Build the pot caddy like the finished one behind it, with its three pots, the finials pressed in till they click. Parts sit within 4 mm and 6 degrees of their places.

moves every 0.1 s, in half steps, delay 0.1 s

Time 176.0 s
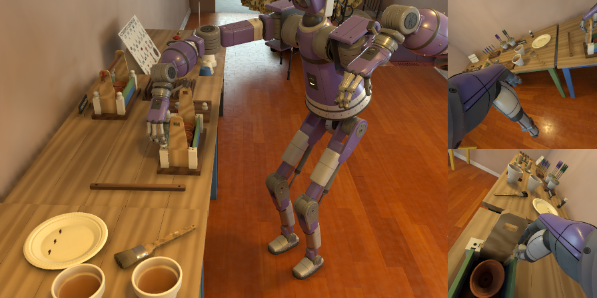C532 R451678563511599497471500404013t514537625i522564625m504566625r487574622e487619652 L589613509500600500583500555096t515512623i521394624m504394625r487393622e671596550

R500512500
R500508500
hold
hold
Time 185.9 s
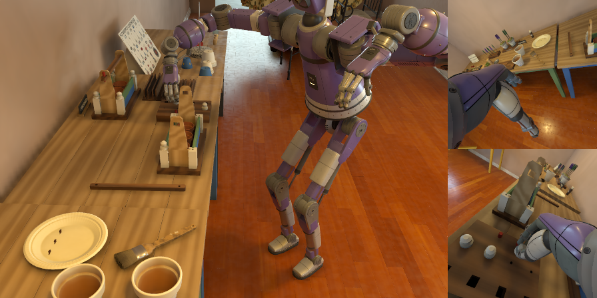C532 R452687666513599499492500400013t514538625i522564626m503567625r487574622e501618732 L589613509500600500583500555096t515512623i521394624m504394625r487393622e671596550

R502468398498516501500
R508470392498516501500e472492463
R513474394498518501500
R515478404497516502500
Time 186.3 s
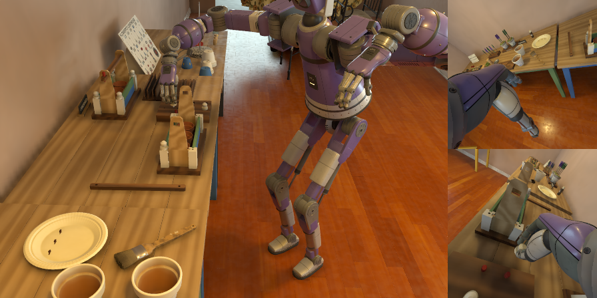C532 R452680645513599497481499402013t514538625i522564626m503567625r487574622e496618725 L589613509500600500583500555096t515512623i521394624m504394625r487393622e671596550

R515486418498514501500
R509496442498508501500
R505506468
R502508487
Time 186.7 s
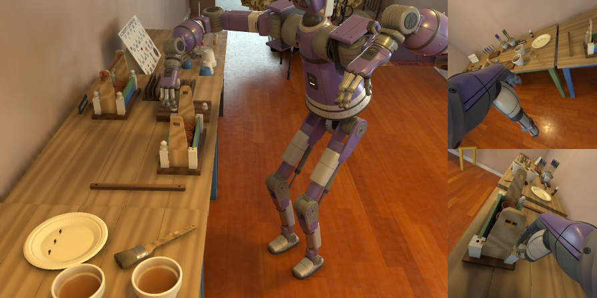C532 R454676628511599495472498404013t514538625i522564626m503567625r487574622e491617717 L589613509500600500583500555096t515512623i521394624m504394625r487393622e671596550

hold
hold
hold
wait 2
R498506501
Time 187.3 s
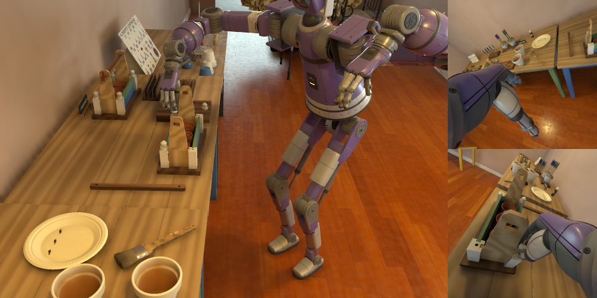C532 R455677627511599494472498404013t514538625i522564626m503567625r487574622e490618716 L589613509500600500583500555096t515512623i521394624m504394625r487393622e671596550

R497510502500502500500
R498512501
R498512501
hold
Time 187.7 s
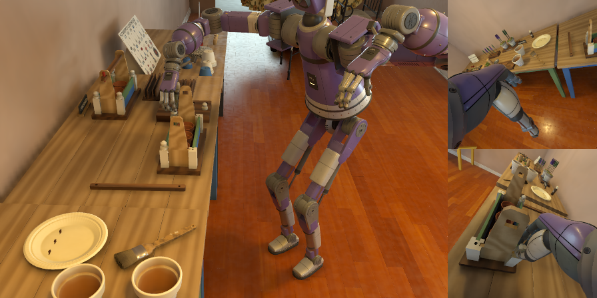C532 R454679627511599494471498404013t514538625i522564626m503567625r487574622e490618716 L589613509500600500583500555096t515512623i521394624m504394625r487393622e671596550

R500504500
hold
hold
R500508500
R500516500
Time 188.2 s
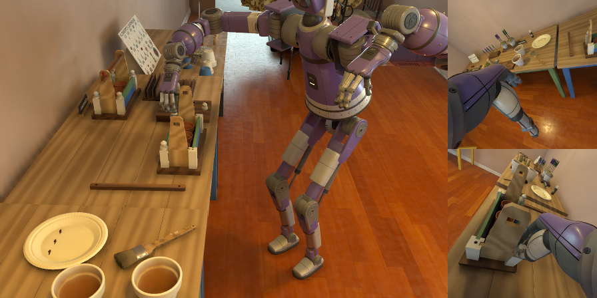C532 R454680627511599494471498404013t514538625i522564626m503567625r487574622e490619716 L589613509500600500583500555096t515512623i521394624m504394625r487393622e671596550

R500520500
R500522500
R500526500
R498528501
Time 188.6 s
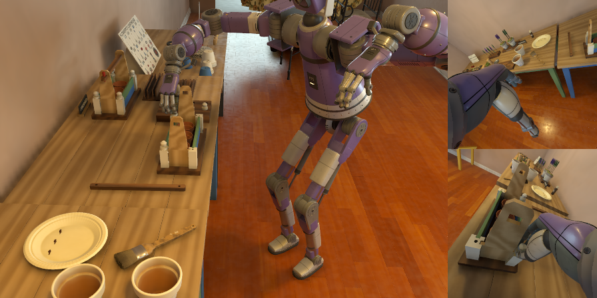C532 R454682627511599494471497404012t514538625i522564625m503567624r487574622e490619715 L590613509500600500583500555096t515512623i521394624m504394625r487393622e671596550

R499526503
hold
Rt500514496
hold
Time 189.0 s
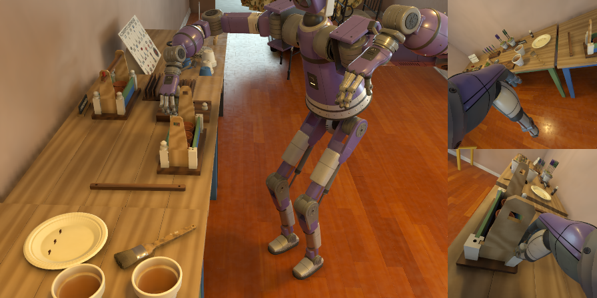C532 R454683626510599493471496404012t514537625i522563625m504566623r487574622e490620715 L590613509500600500583500555096t515512623i521394624m504394625r487393622e671596550

R502522503m500495499
R502512503
R502502503e501494502
R501500502e499494498
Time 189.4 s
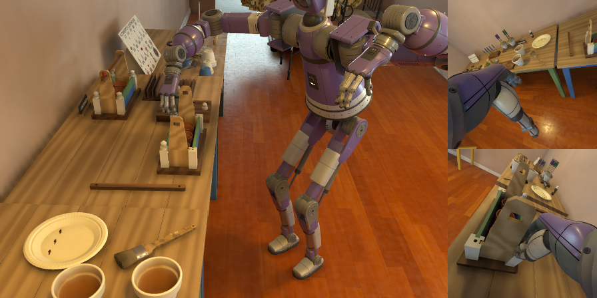C532 R454683626510599493471497404012t514537625i522562625m503566622r487574622e490620715 L590613509500600500583500555096t515512623i521394624m504394625r487393622e671596550

Re499496498
hold
hold
Rt497494501i500504500m500505500
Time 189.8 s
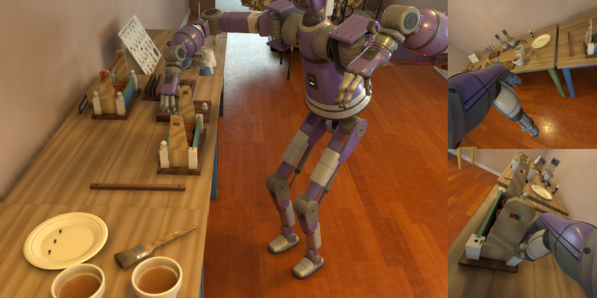C532 R454683627511599494471498404012t513537625i522563625m503566623r487574622e490619715 L589613509500600500583500555096t515512623i521394624m504394625r487393622e671596550

Rt498491500m500504499
Rt500492500i499504500m501504499
Rt501493500i500504500m500504499
Rt498490500i500505500m500506500
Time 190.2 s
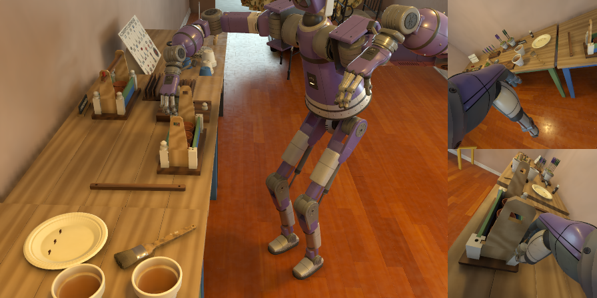C532 R454683627511599494471498404024t512530626i521567625m503571622r487574622e490619715 L589613509500600500583500555096t515512623i521394624m504394625r487393622e671596550

R500500500t497491499m500506502
Rt497494499m500503502
Rt499499499
Rt500502499i499500500m501500501
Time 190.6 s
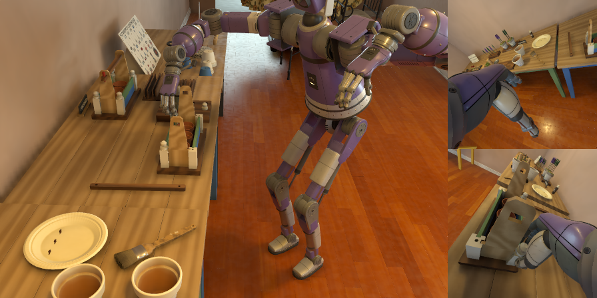C532 R454683627511599494471498404036t510522624i521571625m504577624r487574622e490619715 L589613509500600500583500555096t515512623i521394624m504394625r487393622e671596550

Rm501500501
hold
Rm500500501
R500498500t505497500i500502500m500497500
R500482500m500497500
R500464500
R498454501500498500500
R498454505500496500500
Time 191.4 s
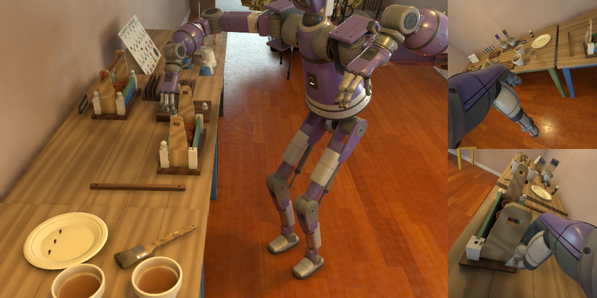C532 R454679627511599494471498404038t515520624i521573625m504574625r487574622e490618716 L589613509500600500583500555096t515512623i521394624m504394625r487393622e671596550

R496462521501492506500
R493472541503486510500
R491480565503480514500
R494488582504474519500
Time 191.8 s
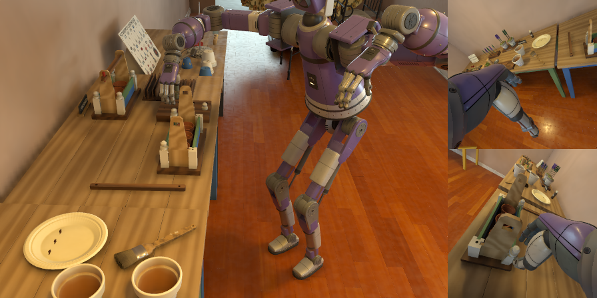C532 R453672631508600496476498403038t515520624i521573625m504574625r487574622e492616719 L589613509500600500583500555096t515512623i521394624m504394625r487393622e671596550

R503504590505470520500
R512520590505470520500
R523532588503470521500
R530542582501470522500
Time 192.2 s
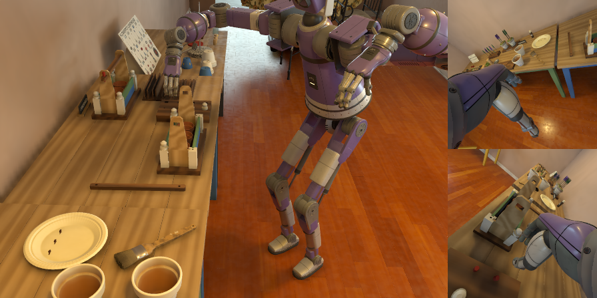C532 R453672649494600499496498400038t515520624i521573625m504574625r487574622e500615730 L589613509500600500583500555096t515512623i521394624m504394625r487393622e671596550

R540548574500470521500
R547550567498472522500
R549548557497474520500
R545544548498478517500e543494531
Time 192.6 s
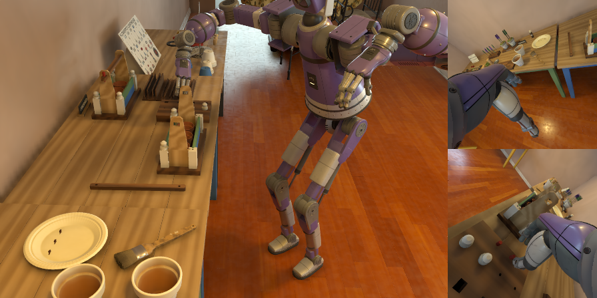C532 R460681664479598496517499401038t515520624i521573625m504574625r487574622e511614741 L589613509500600500583500555096t515512623i521394624m504394625r487393622e671596550

R531534531500482512500e530500520 Le498506497
R520526519499488507500
R508510507
R505508504
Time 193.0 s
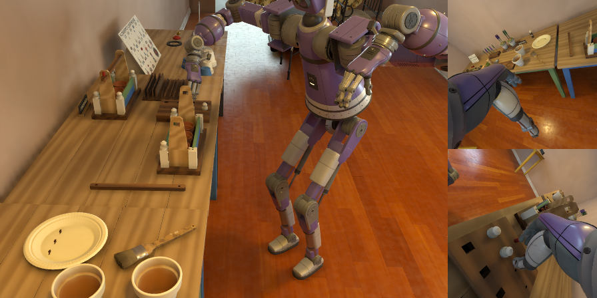C532 R467688671470595491529500404038t515520624i521573625m504574625r487574622e518613746 L589613509500600500583500555096t515512623i521394624m504394625r487393622e671596549

hold
hold
R498518501
R498536501
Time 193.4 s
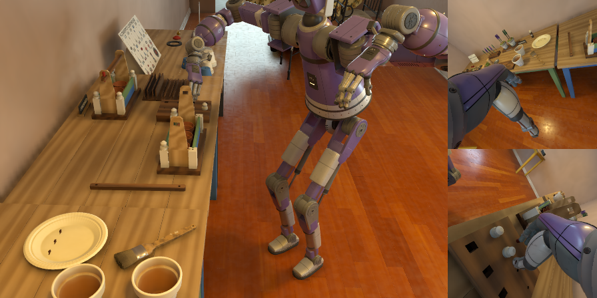C532 R467689671470595491530500405038t515520624i521573625m504574625r487574622e518613746 L589613509500600500583500555096t515512623i521394624m504394625r487393622e671596549

R498542501497500499500
R498534501
R501518502
hold
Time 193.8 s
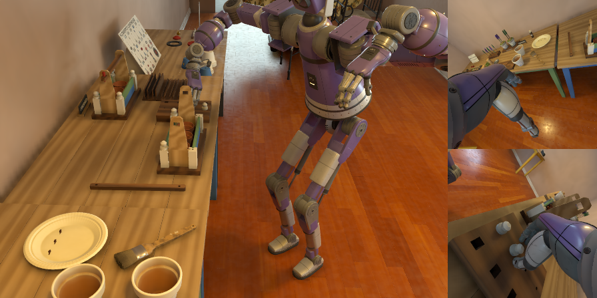C532 R467696672471595490530499405038t515520624i521573625m504574625r487574622e516614745 L589613509500600500583500555096t515512623i521394624m504394625r487393622e671596549

hold
R500502500
Rt501507501i500495501m500495501
Rt500510501i502496501m499495501
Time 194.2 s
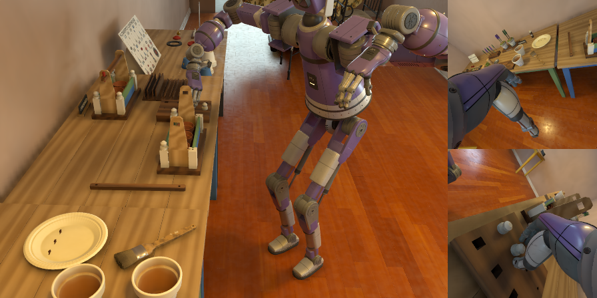C532 R467697672471595490530499405038t515520624i521573625m504574625r487574622e515614745 L589613509500600500583500555096t515512623i521394624m504394625r487393622e671596549

Rt500511500i501493499m499493498
Rt501513499i501491498m500492497
Rt502514498i500492498m500492497
Rt502513498i500494499m501494499
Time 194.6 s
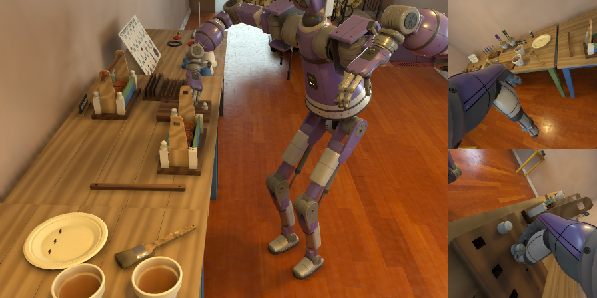C532 R467697672471595490530499405017t516533625i522565625m504565623r487574622e515614745 L589613509500600500583500555096t515512623i521394624m504394625r487393622e671596549

Rt502516496i499493499m500494499
Rt501517495
Rt500517495m500493498
Rt500517495
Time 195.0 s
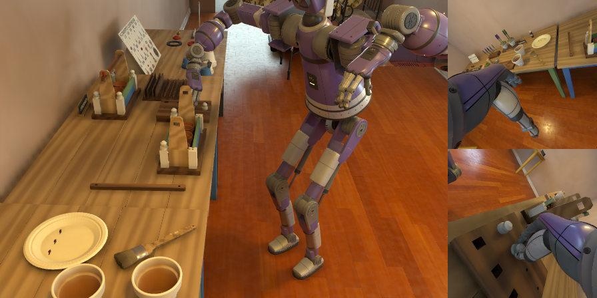C532 R467697672471595490530499405013t516536625i522565626m503563624r487574622e515614745 L589613509500600500583500555096t515512623i521394624m504394625r487393622e671596549

Rt499517495
Rm501494498
hold
R499498498
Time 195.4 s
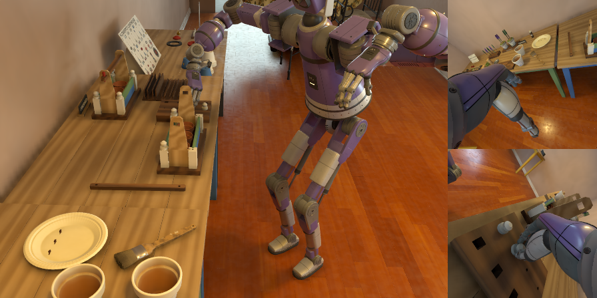C532 R467696672471595490530499405013t515536625i522565626m503563624r487574622e516614745 L589613509500600500583500555096t515512623i521394624m504394625r487393622e671596549

R499488498
R499476498
R500470500
R500472500
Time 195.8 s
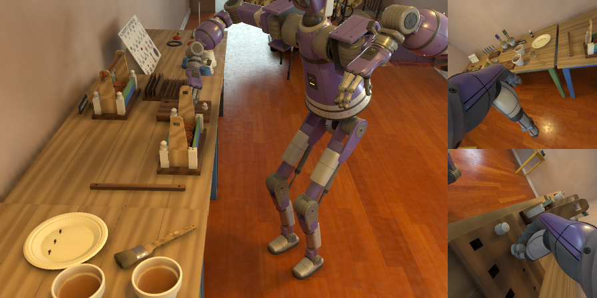C532 R467693672471595490530499405013t515536625i522565626m503564625r487574622e516614745 L589613509500600500583500555096t515512623i521394624m504394625r487393622e671596549

R500484500
hold
hold
R502480499
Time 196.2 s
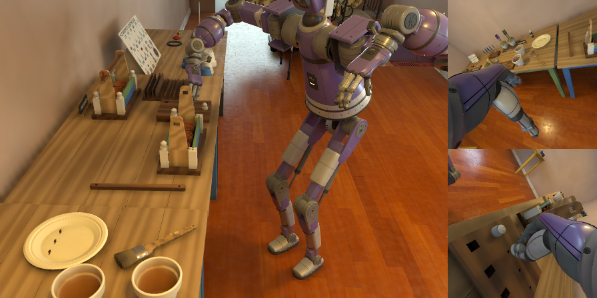C532 R467690672471595490530499405013t515536625i522565626m503564625r487574622e517613746 L589613509500600500583500555096t515512623i521394624m504394625r487393622e671596549

R503458494
R511432482
R516416468500502500500
R522406453
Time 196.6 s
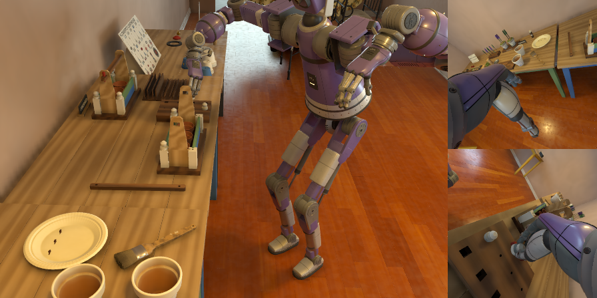C532 R469681669471595490530499405013t515536625i522565626m503564625r487574622e519612747 L589613509500600500583500555096t515512623i521394624m504394625r487393622e671596549

R524408441498502501500
R528416427498502501500
R527424418498502501500
R527436409498502501500
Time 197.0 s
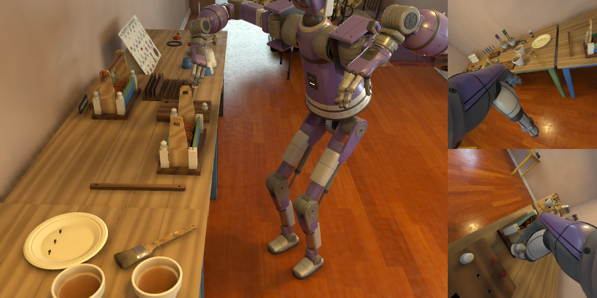C532 R474662656470595490528499404013t515536625i522565626m503564625r487574622e518611746 L589613509500600500583500555096t515512623i521394624m504394625r487393622e671596549

R525448403497502499500
R523460395497504499500
R520470390e422502423
R516480387498502501500e425498416
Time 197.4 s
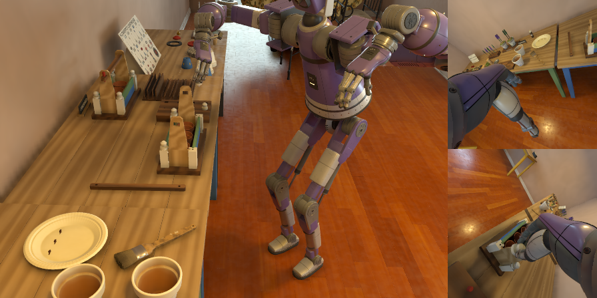C532 R478652636469595490526498404013t515536625i522565626m503564625r487574622e505612736 L589613509500600500583500555096t515512623i521394624m504394625r487393622e671596549

R515490388498502501500e431496406
R513498385498502501500
R510502384497504502500
R508510385
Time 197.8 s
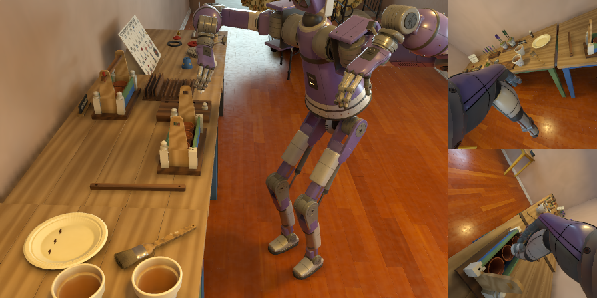C532 R481650613468594490525498403013t515536625i522565626m503564625r487574622e491612717 L589613509500600500583500555096t515512623i521394624m504394625r487393622e671596549

R508516388
R506520389498502501500e474506389
R501524389497504502500e483508393
R499530388e491514395
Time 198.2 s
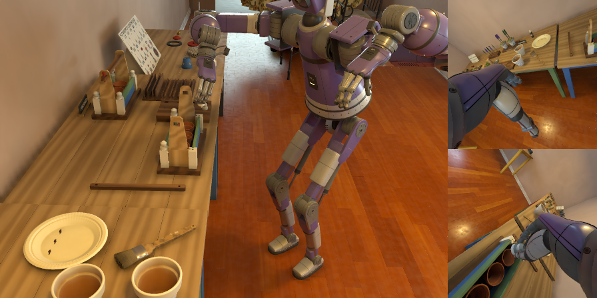C532 R483653589468594489523497403013t515536625i522565626m503564625r487574622e483613694 L589613509500600500583500555096t515512623i521394624m504394625r487393622e671596549

R494540393e499522397
R488552399498502501500e506528405
R480564412e511534418
R472574442498502501500e512538447
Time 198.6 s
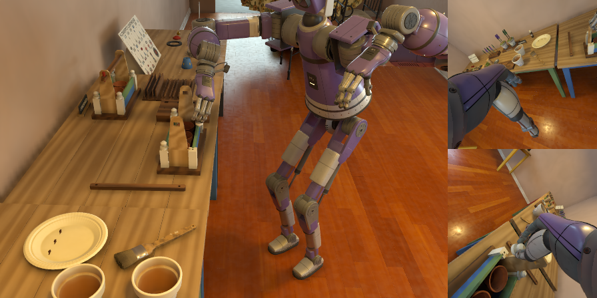C532 R481662568467594489521496402013t515536625i522565626m503564625r487574622e482617672 L589613509500600500583500555096t515512623i521394624m504394625r487393622e671596549

R467576470e510540473
R473566492e506534494
R485548502498500501500e504524502
R495524503
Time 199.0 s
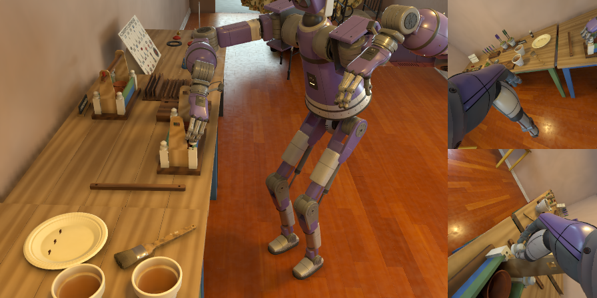C532 R476675561467594489521496402013t515536625i522565626m503564625r487574622e484624664 L589613509500600500583500555096t515512623i521394624m504394625r487393622e671596549

hold
hold
hold
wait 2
R502506503
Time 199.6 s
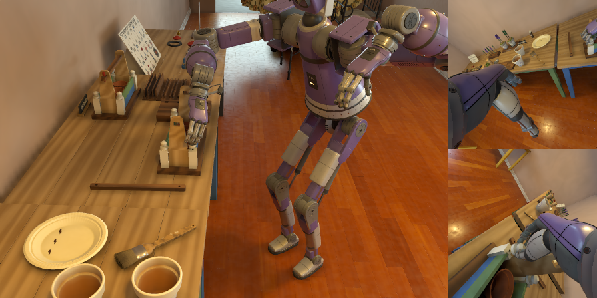C532 R476677562467594488521495402013t515536625i522565626m503564625r487574622e484626664 L589613509500600500583500555096t515512623i521394624m504394625r487393622e671596549

R502510503497500499500
R502514503
R500512500
R500508500
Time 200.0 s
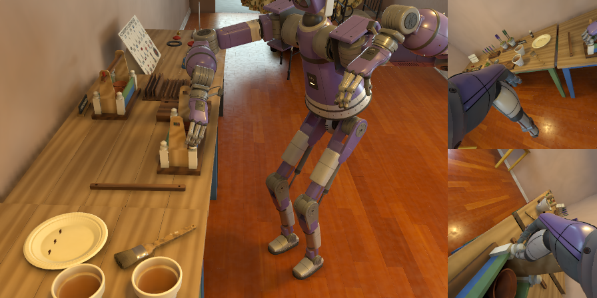C532 R476679562467594487521494402013t515536625i522565626m503564625r487574622e484627665 L589613509500600500583500555096t515512623i521394624m504394625r487393622e671596549

hold
hold
R500508500
R500516500
R500520500
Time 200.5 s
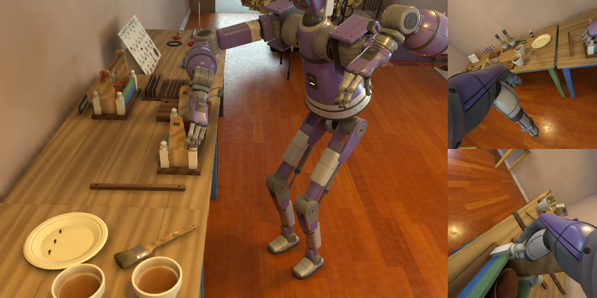C532 R476680562467594487521494402013t515536625i522565626m503564625r487574622e484628665 L589613509500600500583500555096t515512623i521394624m504394625r487393622e671596549

R500522500
R500528500
R498530501
R498524501t503516495i499494499
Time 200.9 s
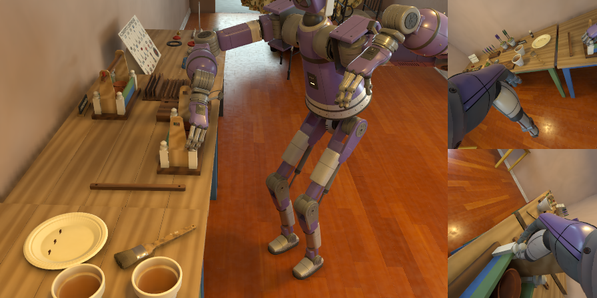C532 R476683562467593487521493402012t513537625i522564625m503565625r487574622e485629665 L589613510500600500583500555096t515512623i521394624m504394625r487393622e671596549

R499522503i500496499m501492497
Rt502516495i500495499
hold
R499520503
R499510503
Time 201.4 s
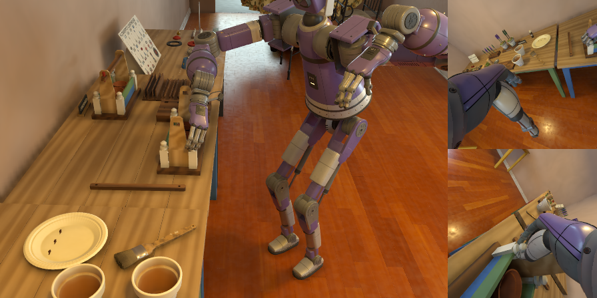C532 R476683562467593486521493402012t513537625i522564625m503565625r487574622e485630665 L589613510500600500583500555096t515512623i521394624m504394625r487393622e671596549

R499502503
R499500503
hold
hold
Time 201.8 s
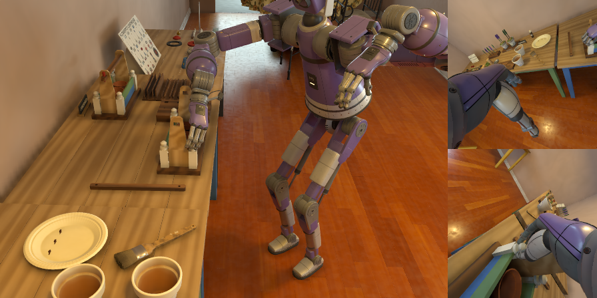C532 R476683562467593487521494402013t513537625i522565626m504565625r487574622e485629665 L589613509500600500583500555096t515512623i521394624m504394625r487393622e671596549

hold
Rt498492500i500504500m500505500
Rt499493500m500504499
Rt500493499i499504499m501504499
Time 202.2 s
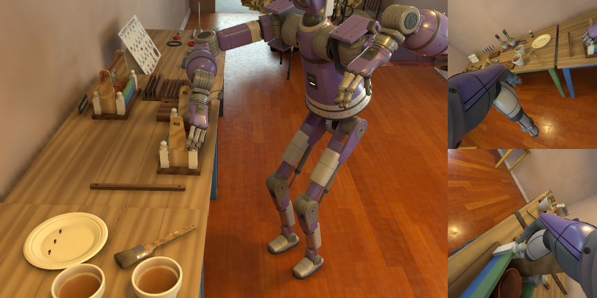C532 R476683562467594487521494402014t514537625i522565626m504566625r487574622e485629665 L589613509500600500583500555096t515512623i521394624m504394625r487393622e671596549

Rt500491499i499504499m500505499
Rt498489500i499505500m500505501
Rt497489500i501506501m499503501
Rt498495500i500503501m500501501
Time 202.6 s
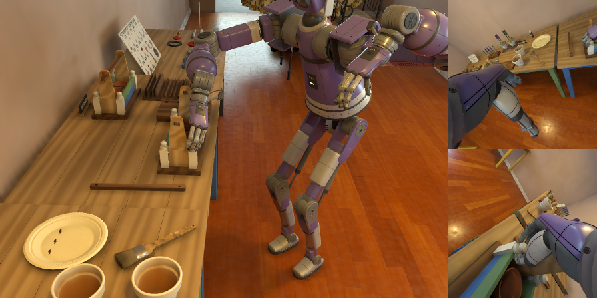C532 R476683563467594487521494402031t513526624i521571625m504572624r487574622e485629665 L589613509500600500583500555096t515512623i521394624m504394625r487393622e671596549

Rt499500499
hold
Rt500502500
hold
Rt500501500
R500496500
R500480500
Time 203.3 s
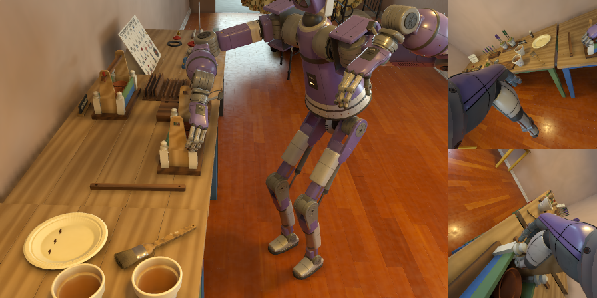C532 R476683562467594487521494402036t511523624i522574626m504573625r487574622e485629665 L589613509500600500583500555096t515512623i521394624m504394625r487393622e671596549

R502460499
R506442499
R514432501e492460502
R528426516502504499500
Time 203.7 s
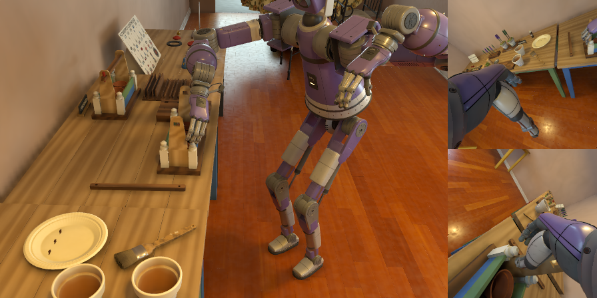C532 R477674562467593487521494402035t511523624i522574626m504573625r487574622e484626666 L589613509500600500583500555096t515512623i521394624m504394625r487393622e671596549

R537426537501512497500
R528430565502522495500
R506444588502532495500
R488454604502536492500
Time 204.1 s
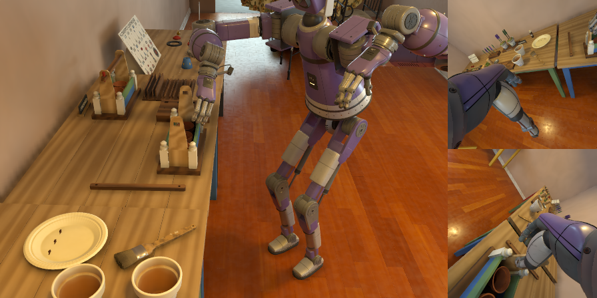C532 R483660572468594491510494401035t511523624i522574626m504573625r487574622e482618671 L589613509500600500583500555096t515512623i521394624m504394625r487393622e671596549

R478466607502538492500
R471474606501536490500e506480591
R465478605501536493500e511482593
R463480609501536493500e518486596
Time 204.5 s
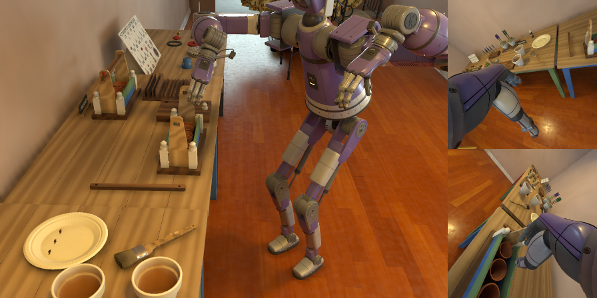C532 R478653594472596499484495401035t511523624i522574626m504573625r487574622e482614689 L589613509500600500583500555096t515512623i521394624m504394625r487393622e671597549

R463482609500538491500e524490590
R462486607500536491500e530492589 Le502494503
R462488607500536491500e535492586
R460490608498536492500
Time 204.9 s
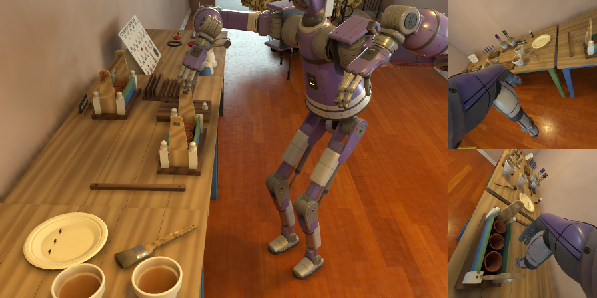C532 R471649616478597505459495409035t511523624i522574626m504573625r487574622e487612708 L589613509500600500583500555096t515512623i521394624m504394625r487393622e671596550

R461492610498538492500
R463492609499536494500
R464494608499536494500
R462496611497538495500
